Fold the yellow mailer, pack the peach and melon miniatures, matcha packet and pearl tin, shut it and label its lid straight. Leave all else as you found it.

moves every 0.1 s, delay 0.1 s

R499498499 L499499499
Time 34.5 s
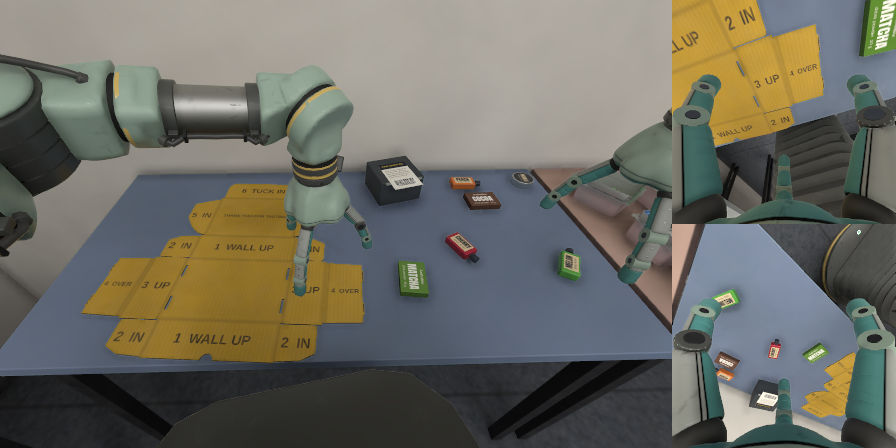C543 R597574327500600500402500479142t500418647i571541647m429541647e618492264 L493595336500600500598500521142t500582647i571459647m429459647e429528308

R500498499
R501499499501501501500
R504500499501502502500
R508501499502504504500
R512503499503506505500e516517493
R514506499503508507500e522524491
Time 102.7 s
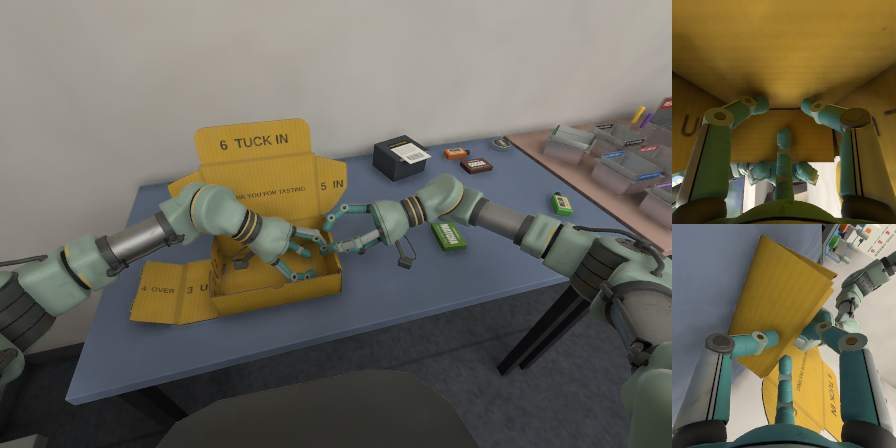C543 R500612356407531479469405492036t500486641i526519647m474519647e600586316 L488623354568572516445534576041t500531648i525487647m477487646e399582294

R495516497500499495500t500493504i500496499m500496500 Lt500501500
R495519497500500495500t500488506i499494499m501494500
R495522497500500494500t500483508 Lt500500501
R496520497t500480508i498490499m502490499 Lt500500501
Rt500480508i497486499m502486499 Lt500499501
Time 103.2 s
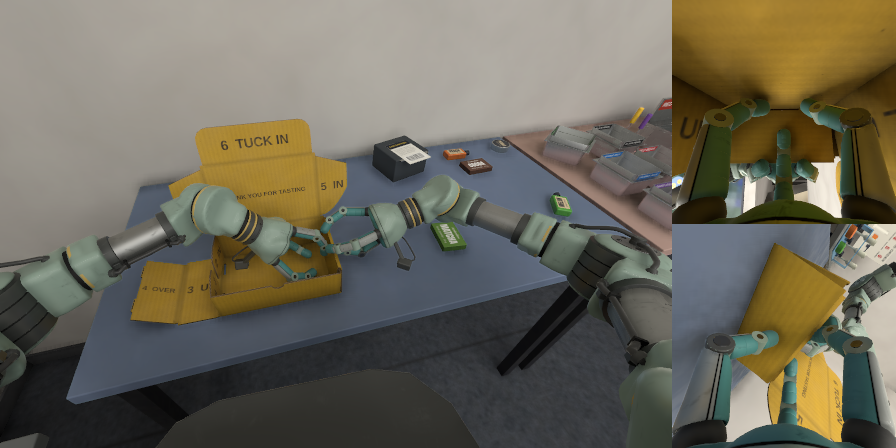C543 R499615357409537479464407491050t500478644i527528647m474528647e599585317 L488623355568572517445534577040t500530647i523486647m476486647e399582295

R496516497500500498500t500484505i497483499m502483499 Lt500499501m485491503
Rt500490502i496481498m502481498 Lt500499501m486491503
R497514497i496479498m503479498 Lt500499500
Ri496478498m503478498 Lt500499500m487492503
R498514497500500495500t500498500i496477497m503477497 Lm488493503
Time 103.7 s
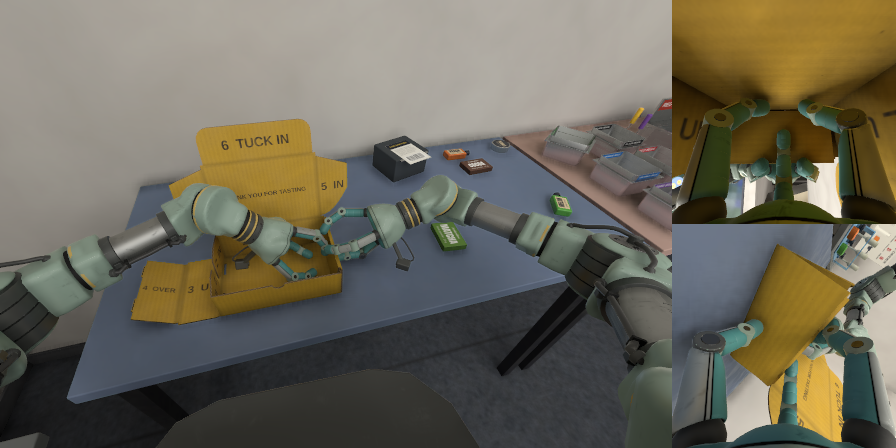C543 R499616357409537479464407491057t500463648i526526646m474526647e599585318 L488623355568572517445534576039t500527647i523486647m475485647e399582295

R498515497501500490500t500501500i495476497m503477497
R498516497502500484500t500502500i495476497m503476496
R499515498503501481500t500503500i495476497m503476496 L503502498m491494502
R501515498504501480500t500503500i496476497m503476496
R502515498504501480500t500504499i497476496m502476496 Lm492495501
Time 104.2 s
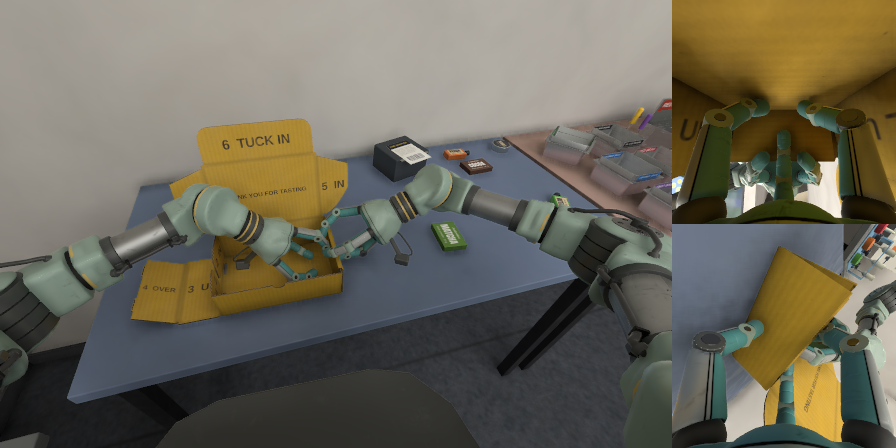C543 R498616357418554482447416487048t500466648i525517646m475518646e599577321 L488623355568572516445534577040t500526647i523486647m474485648e400582295

R503516499503500483500t500504499i498477496m501476496 Lm493496501
R504516499501500489500 Lm494497501
Lt500502500m496497501
Rm501483497 Lm497498500
Ri499484497m501484498 Lm498499500
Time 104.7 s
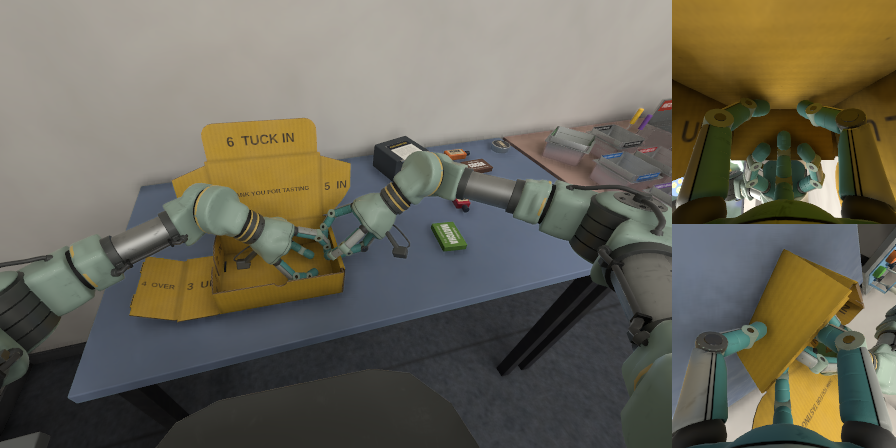C543 R498616357426565483437424484041t500469647i525511646m475511645e597571324 L489623355568572516446534577041t500526646i523486647m472484648e400582295

Ri499485498m500485498 Lm499499500
R505517499i500486498m500486498 Lm500499500
R503511499t500491500i508491499m492491499 Lm501500500
R499502499500500500500t500483499i518497499m482498499 L504503499499499500500t500502501m502501500
R498498499t500483500i522501499m478501499 L505504499m502501500
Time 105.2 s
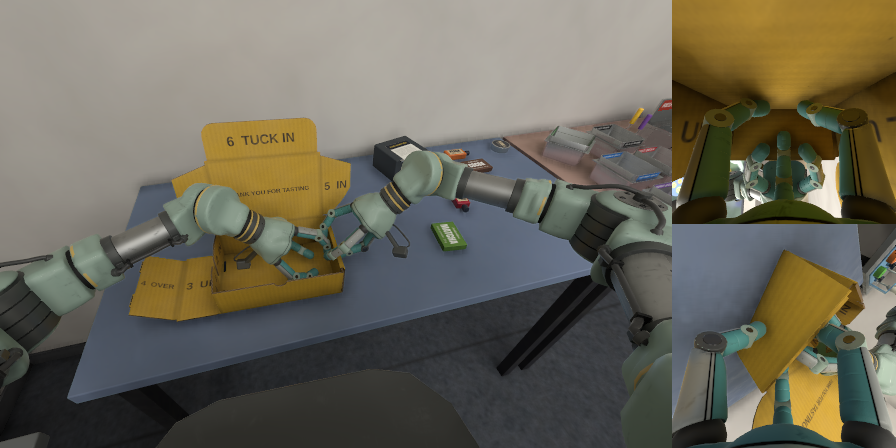C543 R498616356427566483436425484050t500462647i528512646m472512646e597571324 L489623355568572516445534576039t500526646i523486647m474485647e400582295

R499497499i523503499m476503499 L505503499499499500500m502501500
R501489499t500495500i519503498m482506499 L504503498m501501500
R502481499i506508500m489507499 Lt500504502i501501500
R503481499499500506500i497508501m502509501 Lt500505502
R506489500497499513500i493507502m508508501 Li501501500
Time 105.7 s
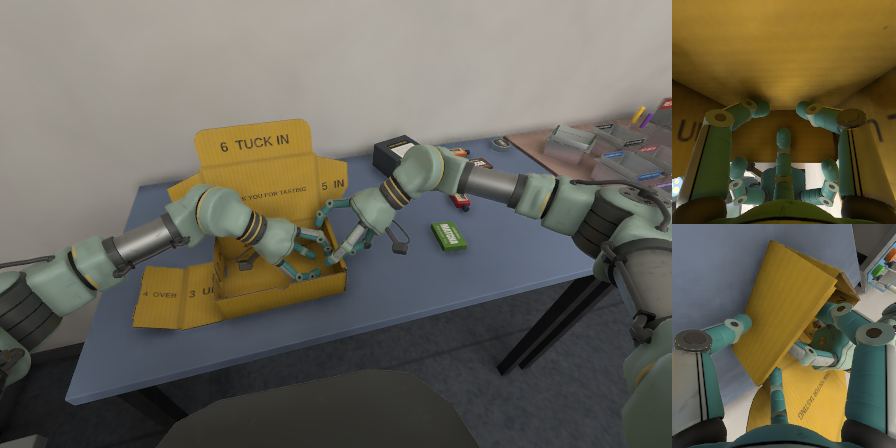C543 R497611356425564483438424484089t500451647i550518646m447519645e597569323 L490624354568572517445534576035t500525646i523487646m478487647e400582294

R509498501495499519500i493506501m509505501 L501502498t500505502
R510501501494499522500m506503501 Lt500505502m499500499
R510501501494500522500m503501500 Lt500506502
R509501501494500522500i499501500
R507501501496500517500 Lm498499500
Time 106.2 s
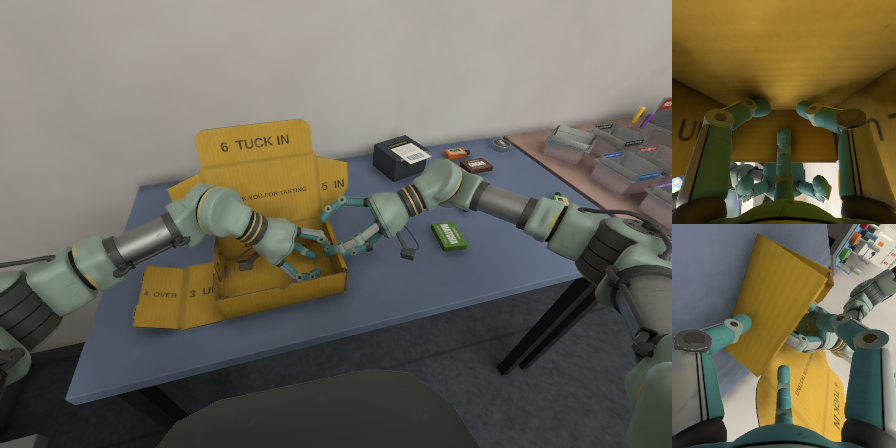C543 R501610356410537478464407491083t500451647i543524647m457525647e601582317 L490624354567572517444534576035t500525646i523487646m478488646e400582294

Lt500506502m498499501
Lm498498501
Lt500507502
Lm498498501
Lm497498501
hold
Lt500507503
R500499498
hold
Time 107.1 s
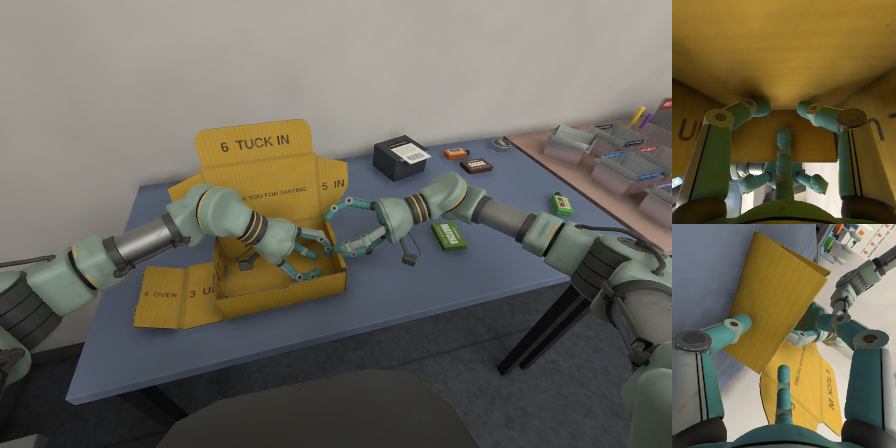C543 R502610357407529477472404493083t500450647i543525647m457525646e601585316 L490624354568572517444534576036t500525646i523487646m477487646e400582295

Lm497497501
Lt500508502
hold
Lm497497501
R502496500501499498500 L499496498499499500500t500514501i505497500m492494501
R508486503503496493500 L493477496499497500500t500524501i512493500m483489501
R511477505507494488500 L485457494499495500500t500531499i515491500m476485499
R507475503511492486500 L478444492498495501500t500518499m479488499
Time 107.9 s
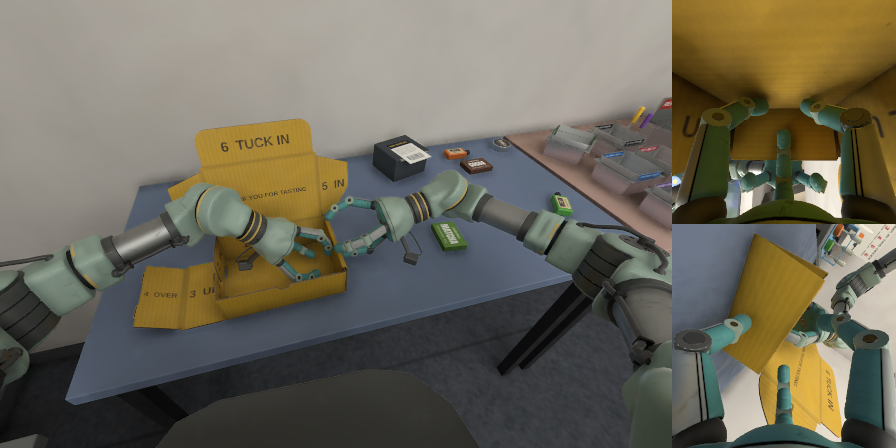C543 R503608357409534475468406490083t500450647i543525647m457525646e601580317 L489620353567572518443535574058t500541648i529483647m469481647e397579294

R499479498515491487500 L472447490496494501500t500501499m490495499
R493484496517491488500 L467456489492492503500t500492500m502502500
R490486497518491489500 L461467488488488504500m506504500
R489488496518491489500 L457474487486486504500t500496500m506504500
R489489496517490489500 L455479486485484504500
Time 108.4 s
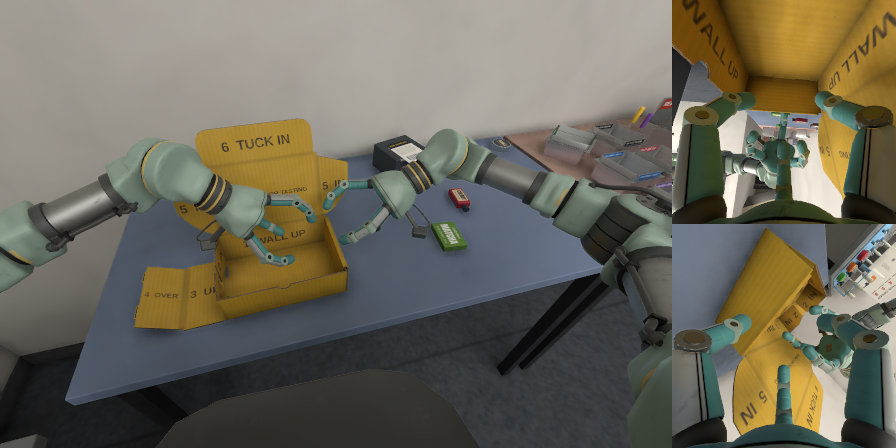C543 R503601357421556475454419464083t500450647i543525647m457525646e599568322 L475600349562576519432540562076t500546647i538478646m459476646e387565289

R488491495516490489500 L453484486486484505500
R486494495515489488500 L452488485486483505500
R484497495514488487500 L450494485487483505500
R484499495513488486500 L448498485487482505500
R483501494513488485500 L448500485487482505500
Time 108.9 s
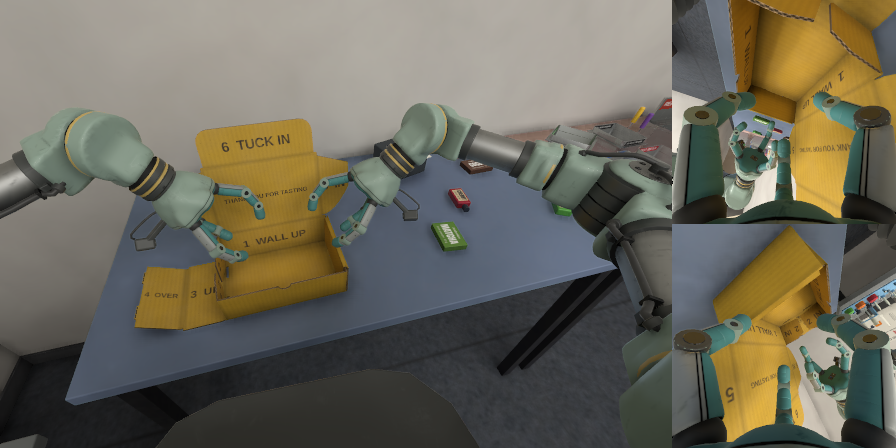C543 R497599356437574479450439438083t500450647i543525647m457525646e591558327 L454595343552584516417545533074t500546647i538478646m461477646e377558279

R483502494512488485500 L448502485487483505500
R483502494512488485500 L448503484488483505500
R483502494512488485500 L446507484489483505500
R483502494512488486500 L445511484490484506500
R484504494512487486500 L444515484491485507500
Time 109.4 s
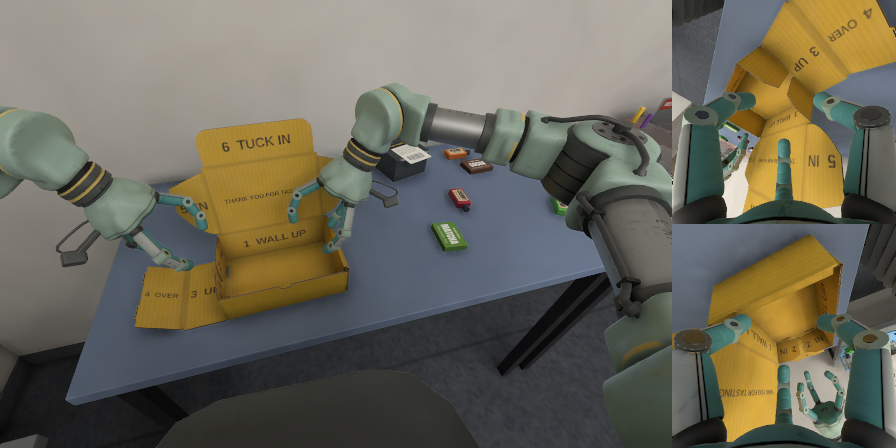C543 R491601353459590485452464420083t500450647i543525647m457525646e577548332 L430597336542590513409542500074t500546647i538478646m461477646e369555267

R486507494511487485500 L444519483492486508500
R487512495510487484500 L446523484493487508500
R488517496509487484500 L452529485494489507500
R490522496508487484500 L459536487495492505500
R491524497507487484500 L468545490496495504500e496514489
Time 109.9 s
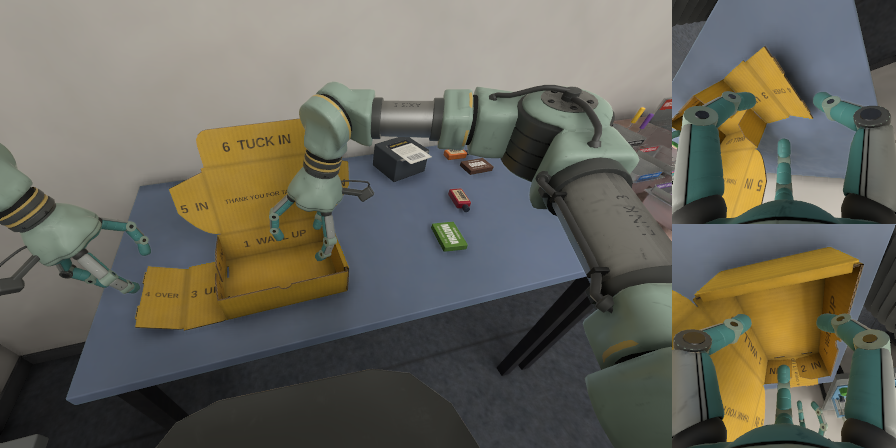C543 R485607352483598494464488407083t500450647i543525647m457525646e560541334 L405608329530595509408531478074t500546647i538478646m461477646e364556256

R493522497506488485500 L478546493498497502500e498516493
R496514497504492490500 L489532496e500509499
Le501505502
L501500499
R502498499
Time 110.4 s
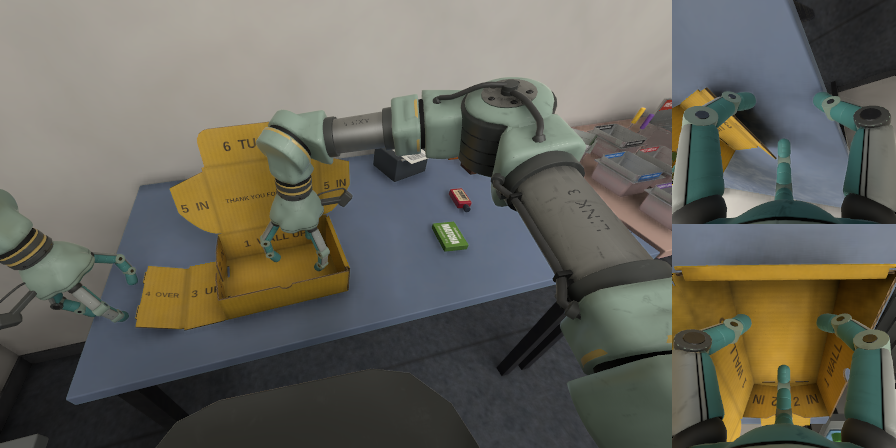C543 R483614351500600500476500403083t500450647i543525647m457525646e550540334 L398623327528596508408529473074t500545646i538478646m461477646e363560254

hold
hold
hold
hold
L501498499
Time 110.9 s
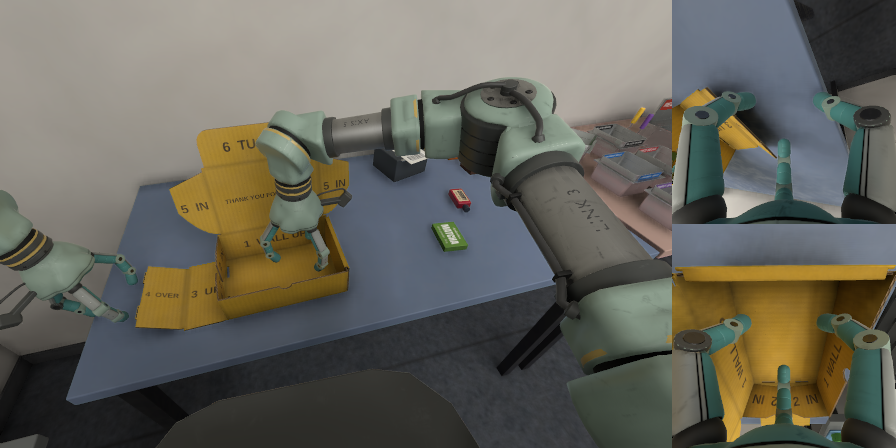C543 R483614351500600500476500403083t500450647i543525647m457525646e550540334 L398623327528596508408529473074t500545646i538478646m461477646e363560254

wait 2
R502517499500499500500 L502498498
R503533500 L502498497500499500500
R503537499 L503498497
R502526500 L504498498
R501516499 L509498500499499502500
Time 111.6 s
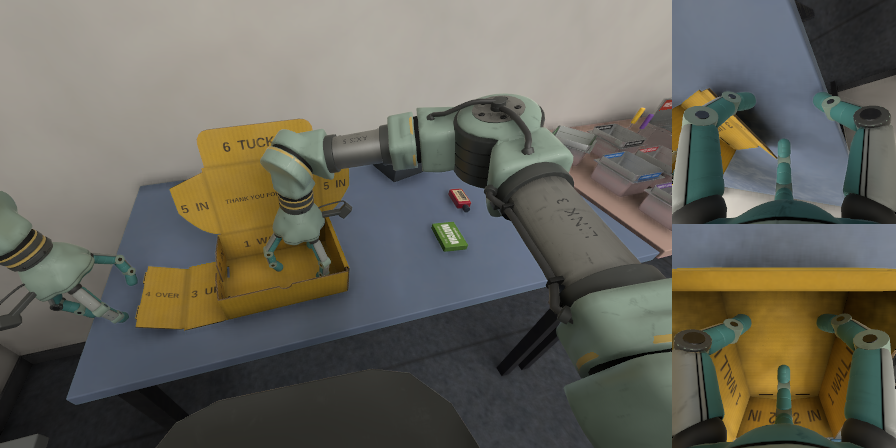C543 R484624351500600499477499403083t500450647i543525647m457525646e550547335 L398623326528596508408529473074t500545646i538478646m461477646e363560253

R501513499 L514499501499500504500
L516497503500500500500
R502511499 L514494504502500493500
Rm500501501 L510492504504500487500
L512492504504500485500
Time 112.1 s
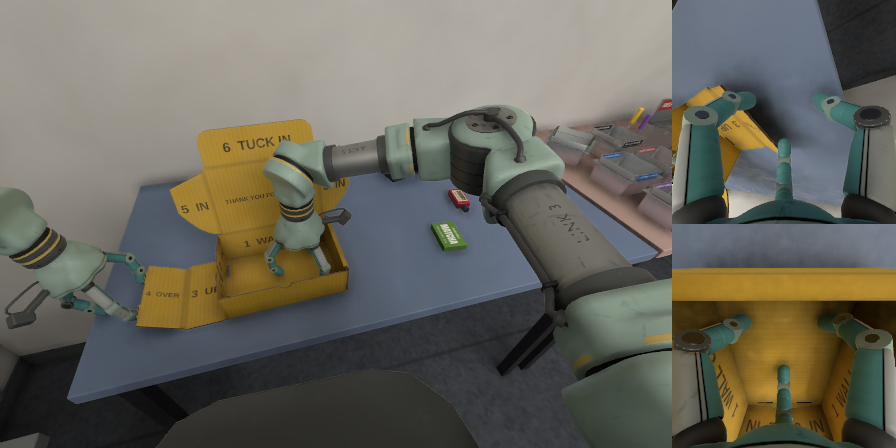C543 R483626352500600500477500403083t500450646i544524646m457525646e549548336 L403621328530595509409531472073t500545646i539479646m461479646e363561256

Ri498501502m500500502 L523495507504500486500i500498500
L535495510504500486500m500498500
Rm499500502 L540487511504500487500i500498500
Ri497501502 L539475510503500488500i500498500
L540466511503500488500
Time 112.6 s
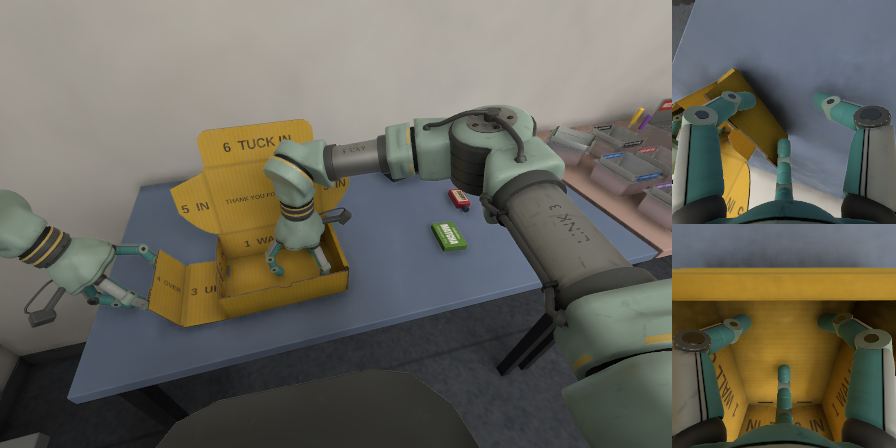C543 R483626352500600499477499403083t500450646i544525646m458525646e549548336 L415617332550586515418552475074t500545647i539478646m461478646e364565257

Rt500501501 L545466513504500488500i500498501m500499501
L553473515503500490500
Ri497501501 L557481516502500492500
Ri496501501 L559493516
L555502515i501499500
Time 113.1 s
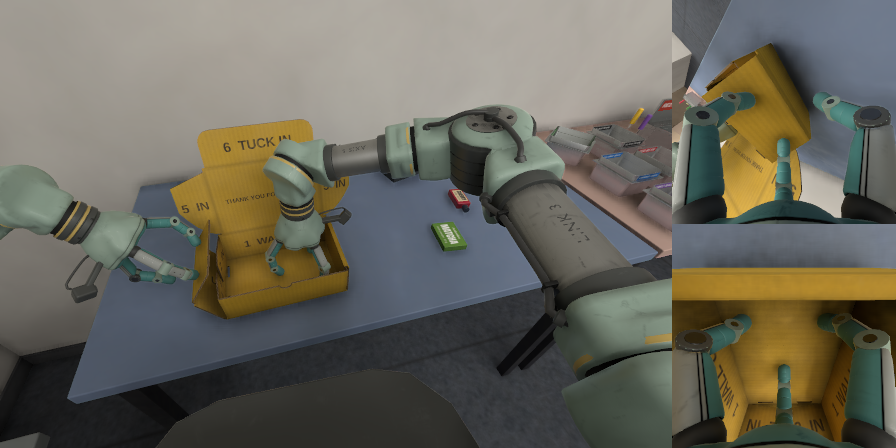C543 R483626353500600499477499403083t500451647i544525647m458525647e549548336 L437605338562576518427565478074t500545647i539477647m461477647e369567267

Rm498500501 L538505510m499500500
Rt500500499 L519503505i500501500
hold
Ri496500501
hold
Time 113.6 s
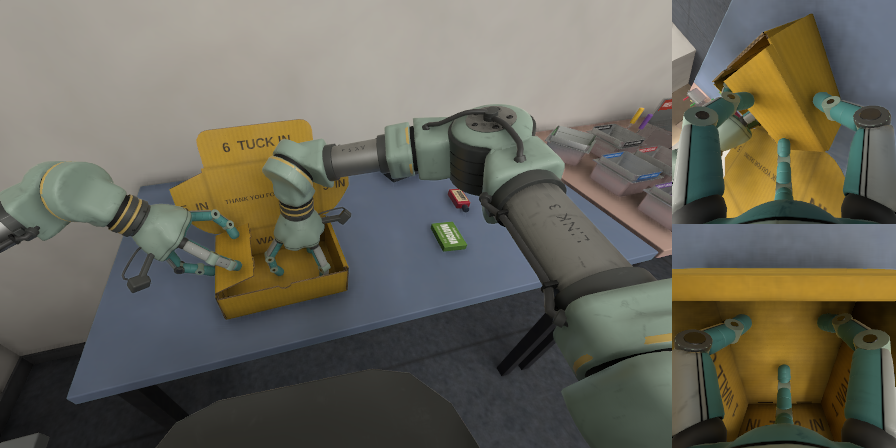C543 R483626352500600499477499403083t500451646i544525647m457524646e549548336 L449606342563576519428565478075t500545647i539477647m461477647e373568273

Rm498501501 L501500500500500501500t500496500i496503499m504502500
L502502501498500507500t500488500i489507499m510506500
Rt500500501i495501501 L503505502496501513500t500488500m510506500
L504506503495501518500t500495500i490506500m510507500
L505507502495500519500t500503500i490506500m511507500
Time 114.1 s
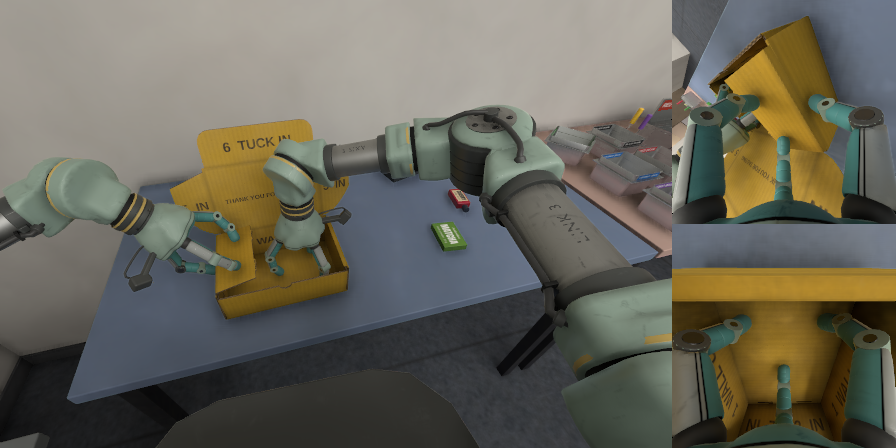C543 R483626352500600499477499403083t500451646i544524647m457524646e549548336 L449608342556582516422558477058t500538647i531482647m468480647e376564277

L504508502495500519500i490506500m511507499
Rt500499500 L502509501495500518500i490507500m512507499
L501509501495500517500t500498499i495504499m506504499
L501509500495500516500t500487497i490507495m510507495
Ri495501501 L501509500496500516500t500477493i481512488m519512488
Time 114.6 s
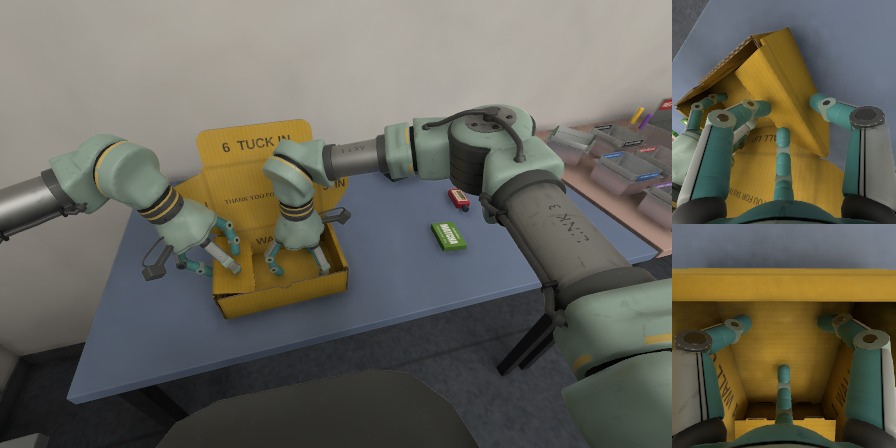C543 R483626352500600499477499403083t500451647i543525647m457525646e549548336 L449611342531594509409533473042t500540646i520488647m481488646e383557287

Rm498502501 L500509500496500515500t500473491i475515483m525515483
L500509500497500513500i481512487m519512487
Ri494501501 L500508500497500511500t500482494i487508493m513508493
L500509499497500509500t500483494m513508493e515493512
Rt500498501 L499511499498500507500i487508493e510495508
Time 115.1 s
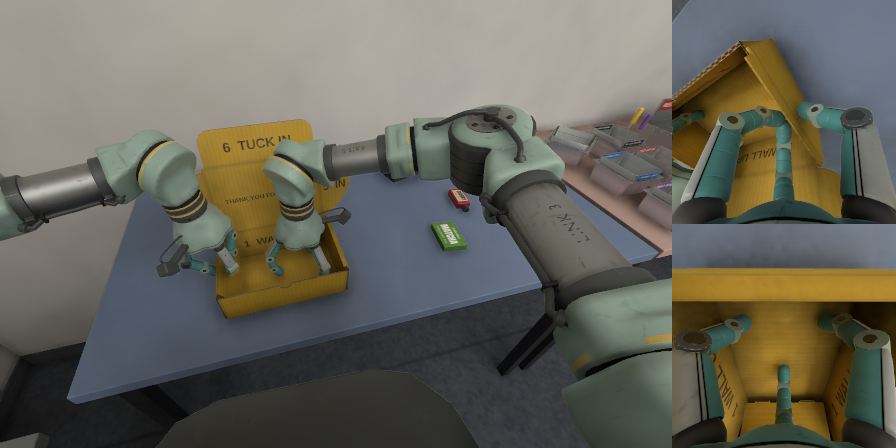C543 R483626352500600499477499403083t500451647i543525647m457525646e549548336 L448615342511599504405512472009t500524643i506496639m495496638e390551293

Rm498502502 L498513499498500505500t500483493i486509491m514509491e509500507
R501510499 L497514499t500484494i485510490
R501505499t500498500 L497515498499500502500
R500497499m498502501 L496515498m514511490
R496490498 L496515498
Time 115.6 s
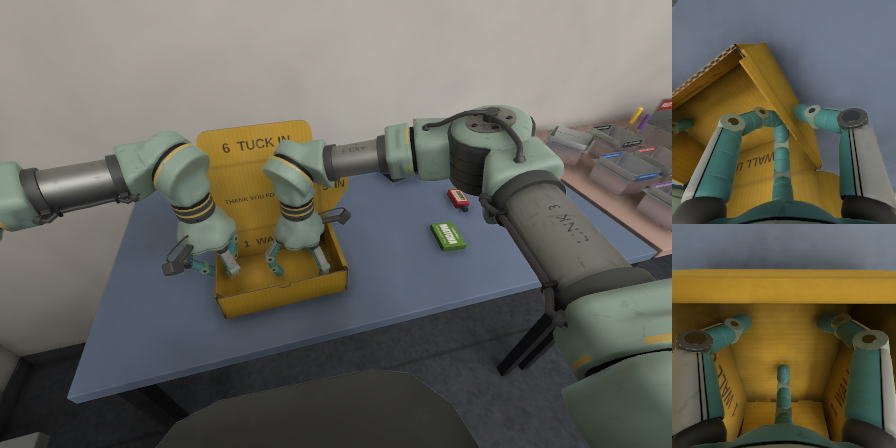C543 R483625353500600499477499403083t500450647i542525647m456525647e548548336 L447616342505600503404505471009t500520642i506493641m496493640e391550295

R493483497t500501499 L496515498
R493484498i503499499m501500499 L496515498m514513489
Ri505499499m502499499 Lt500489496
hold
hold
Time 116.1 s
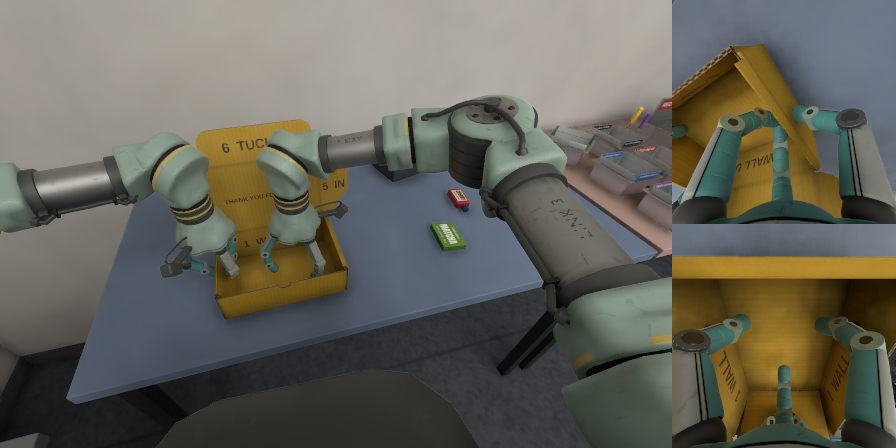C543 R481621352500600500477500403082t500450646i541525647m457525647e547545336 L446616342505600503404505472009t500518641i506492641m496492640e391550294

hold
hold
hold
R499500501
hold
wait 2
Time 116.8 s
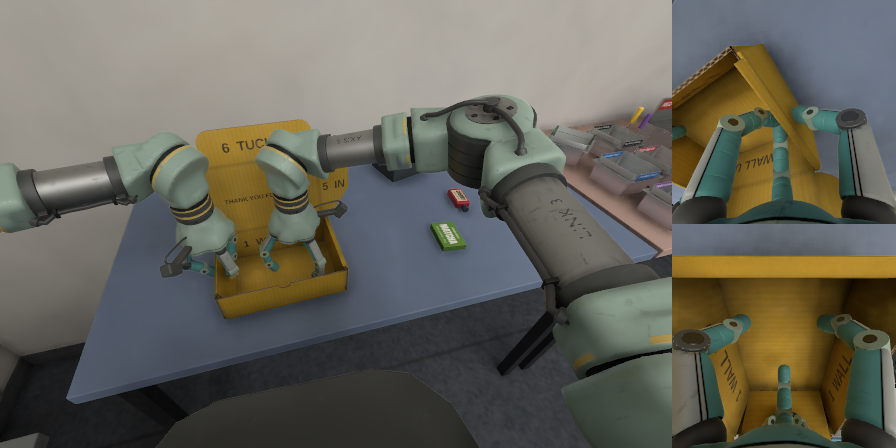C543 R481621352500600500477500403083t500450646i543525647m457525647e547545336 L446616342505600503404505471008t500518641i506492641m496492640e391550294

R485498496499501507500t500504500i496498500m503498499 L498515498i485512489m514512490
R470497492497501514500t500512500i490494500m510494499 L499515499t500495499i492508494m507508495
R463497489495501519500i490494500m510494500 L500514499t500504504i507499502m492499503
R466498490494500520500t500512500i490494500m510494500 L502514500499501499500t500511506i518493505m481492506
R475498493494500520500t500511500i490494500m510494500 L503513500t500513506i519493506m480492506
R482498494495500520500t500511500i490494500m510494500 L503505500t500511504i519493505m480493505
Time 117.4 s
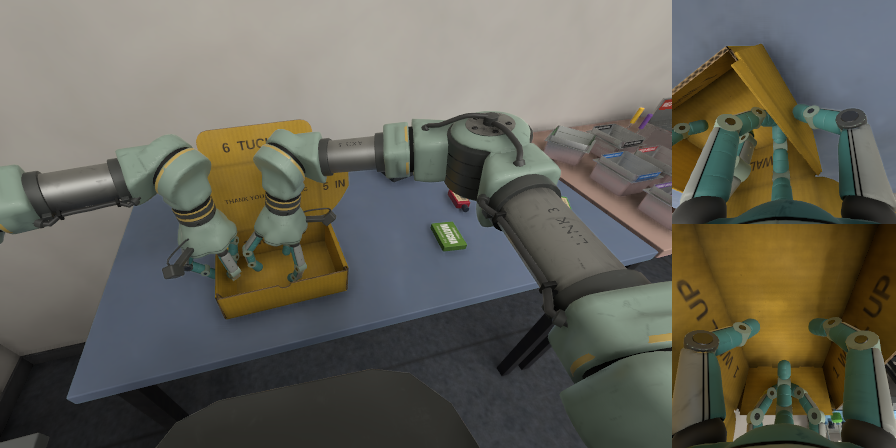C543 R468620348478597494477488403058t500464646i532519647m468519646e550553335 L447620341505600502404505472024t500524645i514488644m487488644e392552294

R489497494495500520500t500502500i496497499m504498499 L504499498500500499500t500504501i515497503m485496502
R492498495495500520500t500510497i486492495m513492495 L505497498i511499501m488499501
R493499496494500521500t500501500i499499500m501499500 L504498499t500499499i508501500
R493501497494500521500t500509498i489494497m510494497 L504499500m500502500
R493501497494500520500t500499502i503502503m498502503 Li502502500m504502500
